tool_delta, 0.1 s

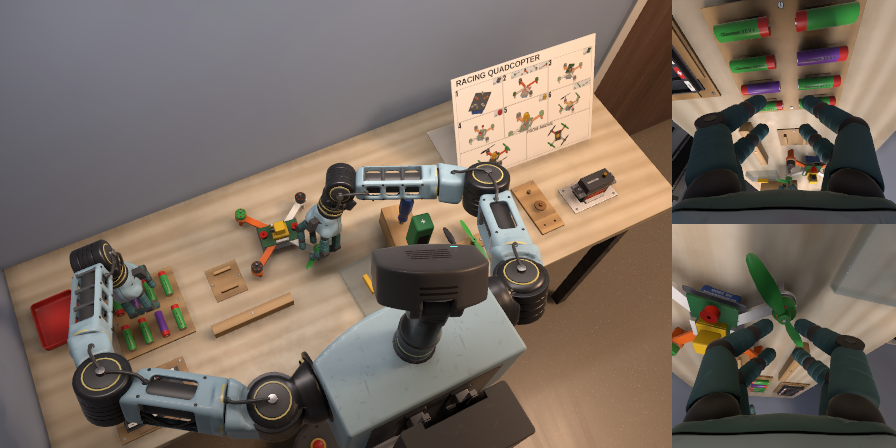R -11 1396 698, -26 94 -23, 67 0 -75, 21, tips 19 -19 131, 19 19 131, -19 18 131, -19 -17 131. L -385 1378 559, 23 97 5, -31 2 95, 36, tips 18 26 131, 19 -26 131, -19 -26 131, -19 26 131. Base. Camera 1477, 3 88 48, 100 -3 0

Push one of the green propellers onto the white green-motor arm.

R502501504t500499500i500500500m500501500r500500500 L500500500500500500499t500500499i500500500m500500500r500500500 B500500500
